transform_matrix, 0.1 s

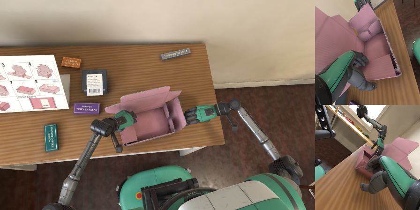R 391 -159 81, 0 42 -91, -1 91 42, 46, tips 15 16 124, 21 78 125, 4 77 125, -12 78 122, -28 80 109. L 440 159 76, 7 4 -100, -35 94 2, 68, tips 15 -3 124, 21 -91 126, 4 -82 124, -12 -92 122, -28 -93 108. Base. Camera 203 191 1105, 28 -19 -94, -23 -97 13
right matrix: -1.000 -0.008 0.003 0.391 -0.006 0.909 0.416 -0.159 -0.006 0.416 -0.909 0.081; gripper: 0.046; thumb: 0.015 0.016 0.124; index: 0.021 0.078 0.125; middle: 0.004 0.077 0.125; ring: -0.012 0.078 0.122; little: -0.028 0.080 0.109
left matrix: -0.935 -0.347 0.068 0.440 -0.344 0.938 0.044 0.159 -0.079 0.017 -0.997 0.076; gripper: 0.068; thumb: 0.015 -0.003 0.124; index: 0.021 -0.091 0.126; middle: 0.004 -0.082 0.124; ring: -0.012 -0.092 0.122; little: -0.028 -0.093 0.108
base: 0.000 0.000 0.000

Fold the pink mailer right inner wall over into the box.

right matrix: -1.000 -0.008 0.003 0.392 -0.006 0.913 0.408 -0.124 -0.007 0.408 -0.913 0.089; gripper: 0.047; thumb: 0.015 0.016 0.125; index: 0.021 0.077 0.126; middle: 0.004 0.078 0.125; ring: -0.012 0.079 0.122; little: -0.027 0.081 0.109
left matrix: -0.936 -0.350 0.047 0.439 -0.347 0.936 0.062 0.161 -0.066 0.042 -0.997 0.066; gripper: 0.075; middle: 0.004 -0.096 0.127; ring: -0.012 -0.091 0.122; little: -0.027 -0.093 0.108
base: 0.000 0.000 -0.001
